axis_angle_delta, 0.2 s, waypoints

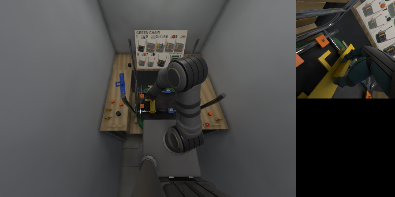R 387 125 143, -10 -12 -99, 99 4 -11, 47, tips 12 10 104, 20 63 105, 4 76 105. Base. Head 0 62. Camera 4 159 840, 47 0 -88, 0 -100 0

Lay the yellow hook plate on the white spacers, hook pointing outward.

position: 0.0 0.0 -0.5; rotation: 0.12 0.24 0.96 0.1; gripper: 3.3; thumb: 0.1 2.5 -0.5; index: 0.0 -0.2 0.0; middle: 0.1 -2.2 -0.4
base: 0.0 0.0 0.0
head: -0.3 0.0
